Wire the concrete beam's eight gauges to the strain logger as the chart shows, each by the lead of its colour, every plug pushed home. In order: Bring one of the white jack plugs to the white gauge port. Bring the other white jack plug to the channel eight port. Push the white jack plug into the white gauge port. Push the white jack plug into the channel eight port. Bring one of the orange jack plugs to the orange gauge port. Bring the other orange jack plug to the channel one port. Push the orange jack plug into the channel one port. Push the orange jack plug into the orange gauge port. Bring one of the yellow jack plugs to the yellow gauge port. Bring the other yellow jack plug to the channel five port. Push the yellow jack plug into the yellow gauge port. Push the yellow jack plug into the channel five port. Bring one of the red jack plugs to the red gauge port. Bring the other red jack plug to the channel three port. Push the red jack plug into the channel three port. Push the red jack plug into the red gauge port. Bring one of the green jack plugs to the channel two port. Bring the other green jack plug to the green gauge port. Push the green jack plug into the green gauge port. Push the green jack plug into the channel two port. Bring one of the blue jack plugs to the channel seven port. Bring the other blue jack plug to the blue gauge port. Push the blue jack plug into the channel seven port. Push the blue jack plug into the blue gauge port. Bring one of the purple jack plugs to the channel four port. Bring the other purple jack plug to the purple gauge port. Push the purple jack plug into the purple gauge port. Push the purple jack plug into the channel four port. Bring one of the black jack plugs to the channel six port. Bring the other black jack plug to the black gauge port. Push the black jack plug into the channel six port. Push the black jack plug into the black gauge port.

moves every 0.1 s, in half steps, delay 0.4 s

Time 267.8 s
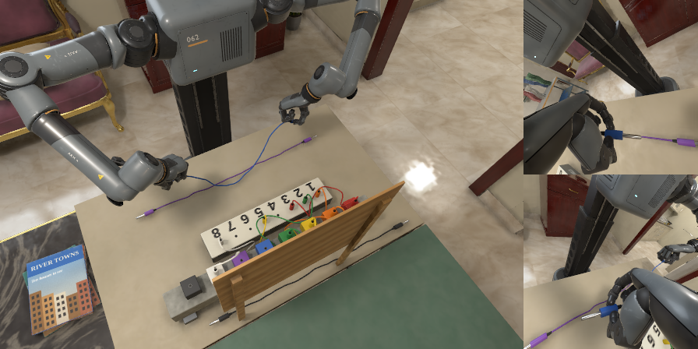C559 R448718374491599494551510585000t511535607i524553609m506545563r486543556e372640395 L538721432503596471593487466000t514466607i525445609m506455563r486457556e593645508

R542488476480520477500 L499464443477482514500t509477487
R542492476480520477500t511523486 L501466439475480513500
R540494476480520477500 L499466438475478513500e501500496
R540496476480518477500 L498466436477478514500
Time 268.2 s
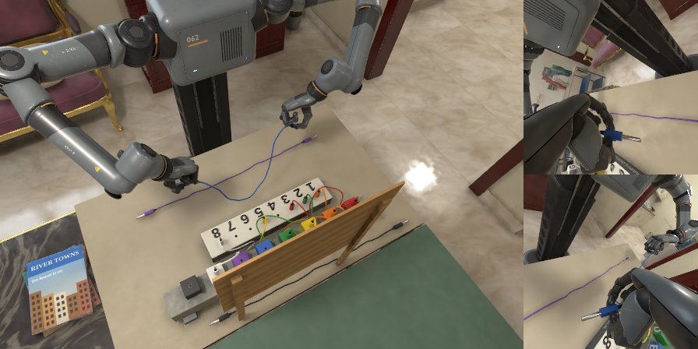C559 R458714368505598481567511573000t511535607i524553609m506545563r486543556e370638398 L538713420499589455598492481000t512465606i525446609m506455563r486457556e592643511

R538498478480518474500 L497466434477478514500
R538502478480518474500 L497468431477478511500
R537504479480518474500 L497470428477478511500
R536506481480516474500 L498472424477478511500
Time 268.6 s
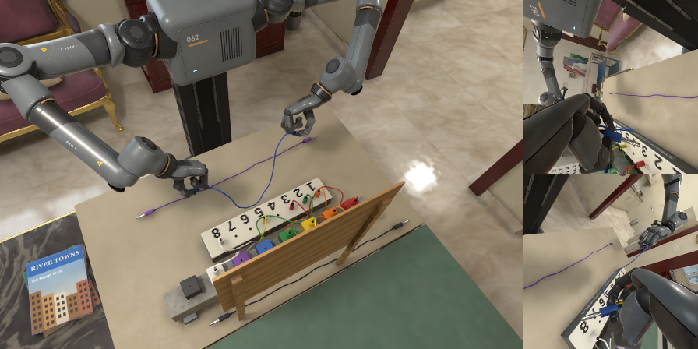C559 R468712362517592465579508560000t511535607i525553609m506545563r486543556e369638400 L538705406498580440600500498000t511464606i525446609m506455563r486457557e592643510

R533510481480514474500 L498474424478478510500
R532514483480514477500 L497476425479478508500
R529516486482512478500 L496482429481480507500
R529518488482510478500t512523486i498479482 L496486429482480505500
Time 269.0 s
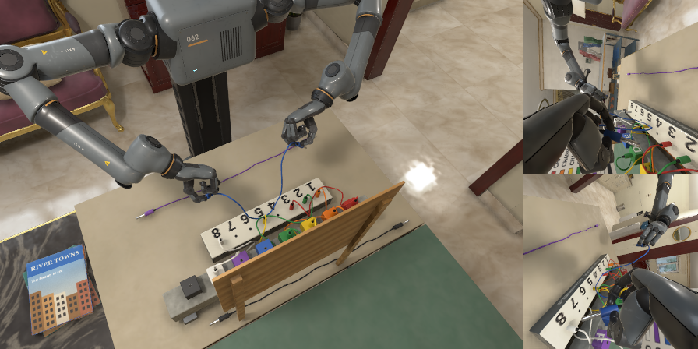C559 R478711356529581448588498547000t511535607i525553609m506545563r486543556e369640399 L538697387503567426598512515000t511464606i525446609m506455563r486457557e594649503

R526522489483512477500 L495488424480478504500
R525524487483512474500 L496494417480476504500
R523528486481514473500 L496506414480476504500t512478487
R522532485481514473500 L496518414482478503500
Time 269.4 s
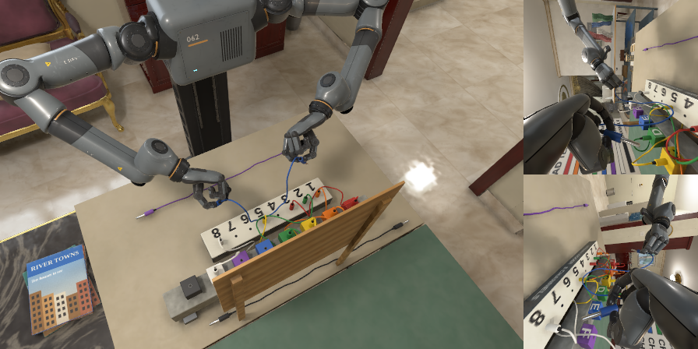C559 R484714353535569437591490540000t511535607i525553609m506545563r486543556e368647398 L538693373511558419594519527000t511464606i525446609m506455563r486457557e595653496

R522540485482512476500 L499536419483482501500
R519550485485510481500 L500548431486486501500
R518554486489508485500 L501554448492490501500
R516548491494506489500 L499548465494494500500
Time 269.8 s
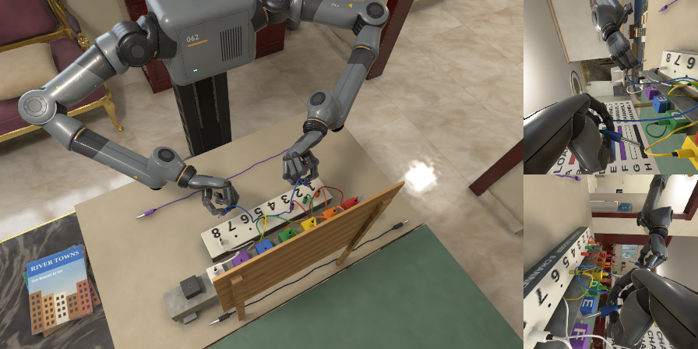C559 R490718349540553425592476532000t511535607i525553609m506545563r486543556e367674403 L538692354524547415588527540000t511464606i525446609m506455563r486457557e593658481

R512538495 L497538479
R508526497t513521488i499481484 L499526489499500499500t512480489i499519485r500500499
R504512498t512517491i499484488m500500499r500501499 L500512494t512484492i499516488m500499499
Rt511513494i499488491m500500498 Lt511489495i499512491m500499498r500499498
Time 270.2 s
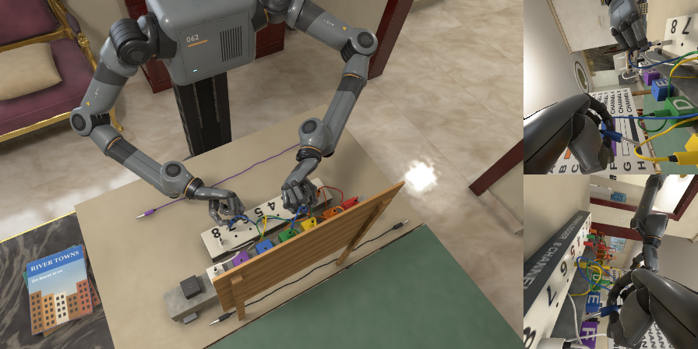C559 R494729345541539418590466528000t511535607i525553609m506545563r486543556e382714428 L539703340532540414583531546000t511464606i525446609m506455563r486457557e586677468

Rt510512494i499488492m500500499 Lt510489495i499512492m500500499r500500499
Rr500500501 Li499512492
hold
Rt504513494m500500501
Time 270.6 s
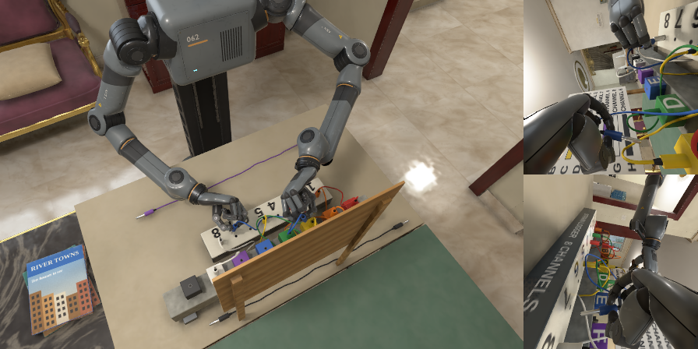C559 R495732344541539417590466528000t514534608i525554609m506545563r486544555e386718431 L539706338533539414583531546000t513465607i525445609m506454563r486457556e583682468

R500500500
Lt503487494m500500501r500500501
R500502500
R500502500497500500500
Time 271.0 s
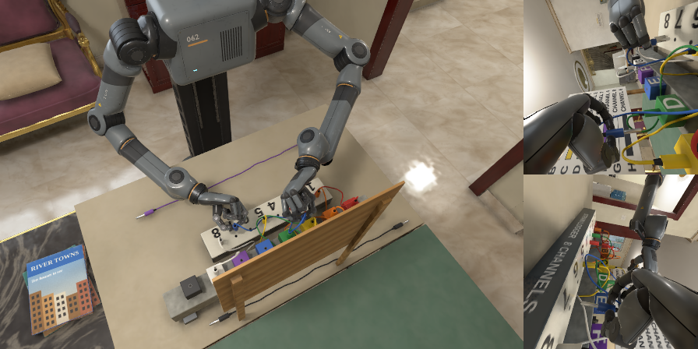C559 R495732344541539417590466528001t519532608i525555610m506545562r486544556e386718431 L539706338533539414583531546001t518467608i525445609m506455562r486457555e583682468

R500504497495500503500
R501508496493500505500
R501508496493500505500t502513494i499488492r500499500
R500506497495500503500
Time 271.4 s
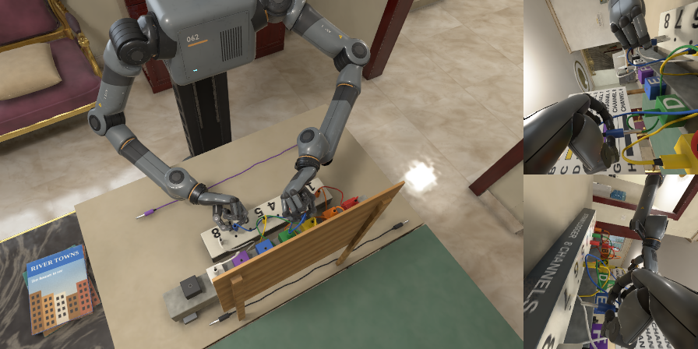C559 R495733344541539417590466528001t519532608i525555610m506545563r486544556e387718431 L539706338533539414583531546001t517467608i525445609m506455563r486457556e583682468

hold
hold
R500502500499500504500
R501504499498500509500
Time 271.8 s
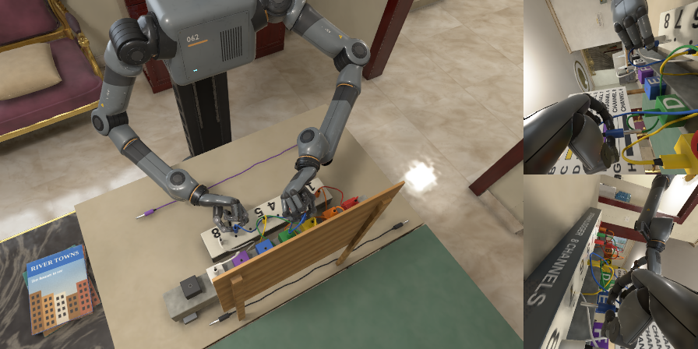C559 R496734343540536415591470530001t517532608i525555609m506545563r486543556e389719433 L539706338533539414583531546001t517467608i525445609m506455563r486457556e584682468

R503502497498500509500
R501502499496500507500
R500502500498500506500
hold
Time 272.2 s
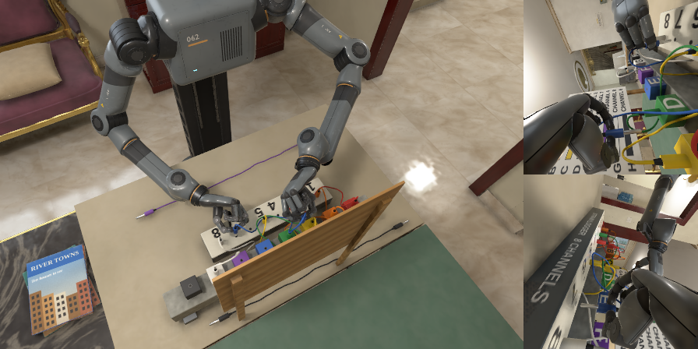C559 R496735343538536415592473530001t517532608i525555609m506545563r486543556e387718430 L539706338533539414583531546001t517467608i525445609m506455563r486457556e584682468

hold
hold
R499502501501500499500
R499502501501500496500
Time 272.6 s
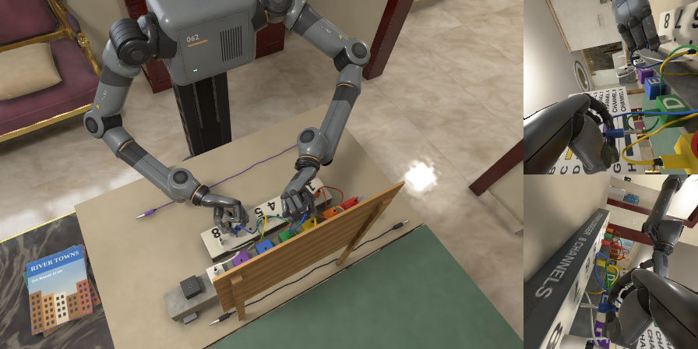C559 R496735343537536414593478531001t517532608i525555609m506545563r486543556e385716427 L539706338533539414583531546001t517467608i525445609m506455563r486457556e584682468

R499504504501500496500
R500508506501500496500 Lt503487494
R500514503503500497500t502513494
R500516503
R500516500501500496500
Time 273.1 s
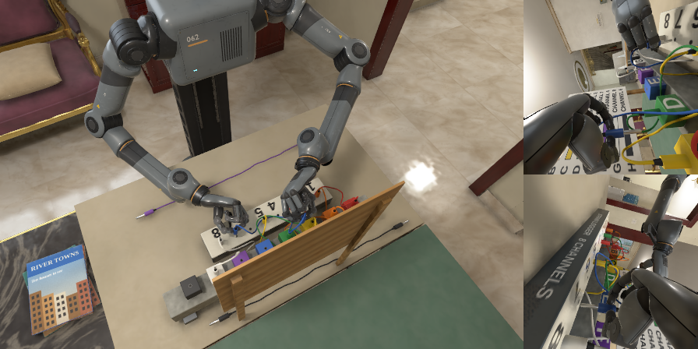C559 R496735343538536415592475530001t517532608i525555609m506545563r486543556e387717430 L539706338533539414583531546001t517467608i525445609m506455563r486457556e584682468

R499516499502500494500
R497516500504502493500
R497520500504502490500t504515493i499486490
R497520500504500493500t505517492i499484489
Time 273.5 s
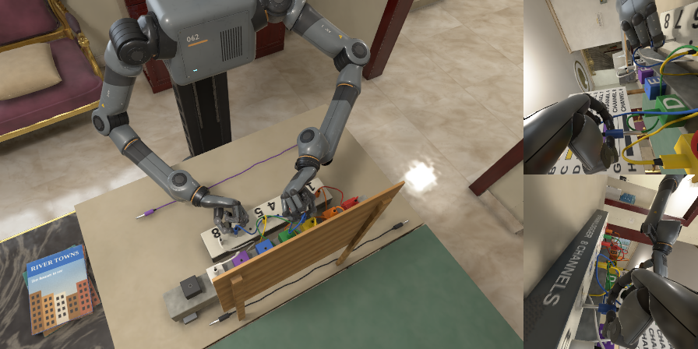C559 R496738344539536415591473530001t516533608i525555609m506545563r486543556e391721435 L539706338533539414583531546001t516467608i525445609m506455563r486457556e583682468

R499516499502500494500t505519490i499482487
Rt506521489i499480485
Rt507523487i499479483
Rt507524486i498478481
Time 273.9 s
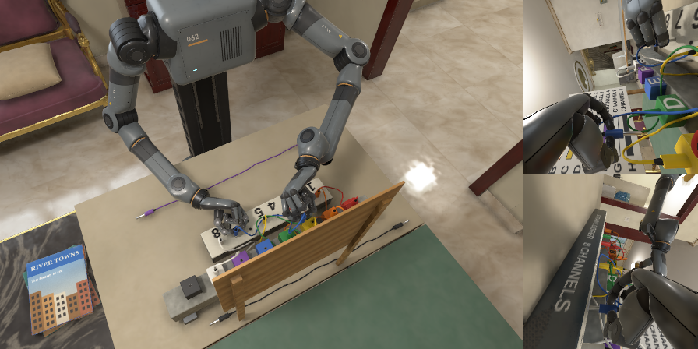C559 R496740344540536416590467529001t515533608i525555609m506545563r486543556e396724439 L539706338533539414583531546001t516467608i525445609m506455563r486457556e583682468

hold
Rt506518491i499482487
Rt502506497i499493496
R499506501t500499500i500501500 Lt503488495i499511493
R500504500t500498500
R500498500t501498500i500502500
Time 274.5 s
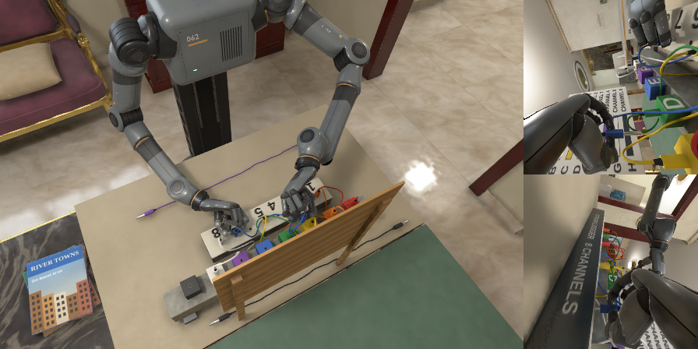C559 R496741343542535416589464529000t514534607i525555609m506545563r486543556e398725441 L539706338533539414583531546001t516467608i525445609m506455563r486457556e583682468

R500488497502498504500t501498500i500502500e485494484
R501482496502496507500t501494501i501507500m500499502r500499502e470486465
R501476496503494508500t502495500m500499506r500499505
R500476494505494510500t503505500i499495499m500499512r500498510
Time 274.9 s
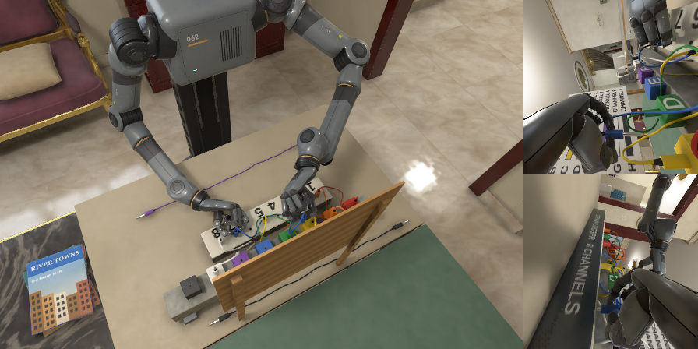C559 R496742344541536416589464529003t513532607i525556610m506545563r486543556e397724441 L539706338533539414583531546000t515467608i525445609m506455563r486457556e584682468

R498482496503496508500t503505500i500494500
R500490497i500494499
Rt501503500i500495500
Ri499495500
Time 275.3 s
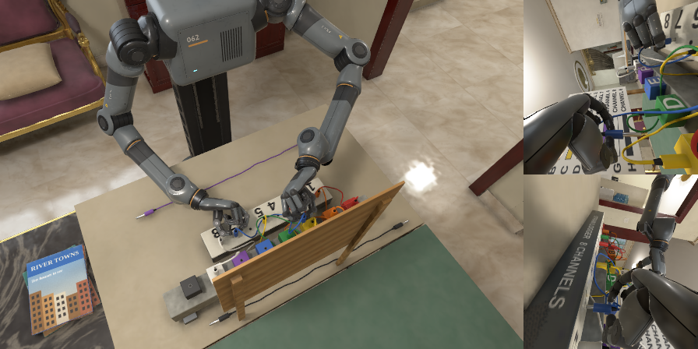C559 R496738343542540419590469531008t515528608i525561609m506544569r487541562e388719431 L539706338533539414583531546000t515467608i525445609m506455563r486457556e584682468

Rt500503500i500496500
Rt500501500i500500499
R499506499t500503499i500497498m500500499
R499510499t501505498i500494497m500500497r500500498
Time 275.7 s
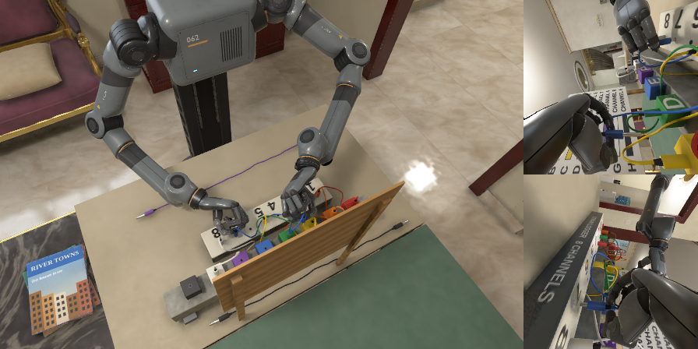C559 R496736343542542419590471531000t517534608i524553609m506544575r487540566e386717427 L539706338533539414583531546000t515467608i525445609m506455563r486457556e584682468

R499516501t501506497i499492496r500500497
R499524501m500500497
R497530500501500501500m500500497r500500497
R497536497m500500497r500500497
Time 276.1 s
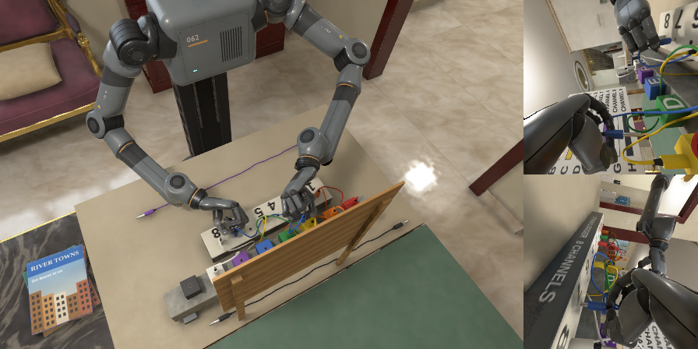C559 R496737342542541419590470531000t517535608i524553609m506544574r487541566e387717428 L539706338533539414583531546000t515467608i525445609m506455563r486457556e584682468

R497532497m500500497
R496526499m500500497r500500497
hold
Rm500500497r500501497
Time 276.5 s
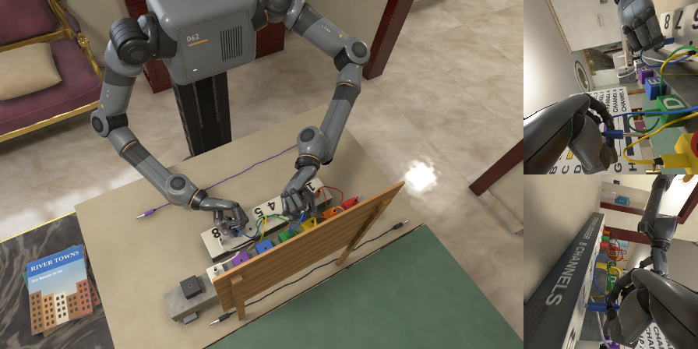C559 R496740343542541419590470532000t517536607i524552609m506544570r487541562e389719430 L539706338533539414583531546000t515467608i525445609m506455563r486457556e584682468

hold
Rm500500497r500501498
Rt503507497i499490494m500501499r500501499
R497516500t504514493i499484489r500501500 L498494496
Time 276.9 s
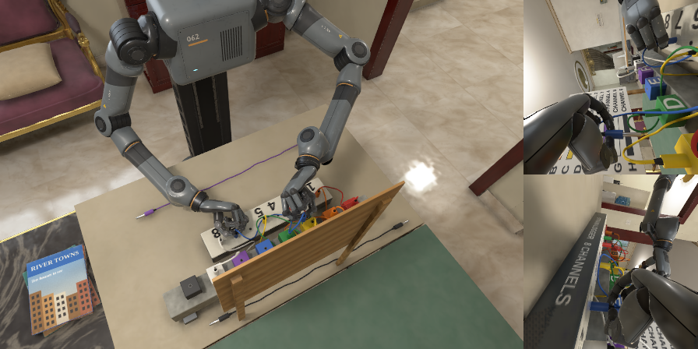C559 R496741343542541419590470532000t515536606i524553609m506544567r487541559e390720431 L539706339533539414583531546000t515467608i525445609m506455563r486457556e584682468

R497514500t506522488i498478482m500500501 L498486496
R497508500t506522487i498477481m500500499 L497474495
R496504502t506521488i498478482m500500499 L497464495
R496500502t505513492i499485488m500500502r500499502 L496454496
